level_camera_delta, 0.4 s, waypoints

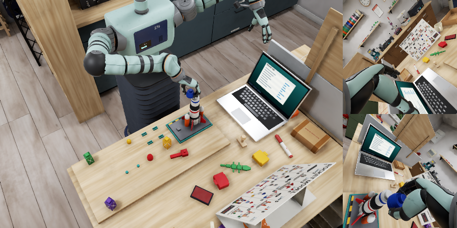R 67 986 857, 1 100 -1, 97 -2 -25, 31, tips 13 17 104, 18 61 105, 3 60 105. L 367 814 1045, 0 100 0, -56 0 83, 81, tips 13 10 103, 18 -89 104, 3 -90 105. Base. Camera 1254, -2 80 60, 100 2 0

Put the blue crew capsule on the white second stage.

R526510509500496498485t502513498i499493498m501494498 L500500500 B500500500
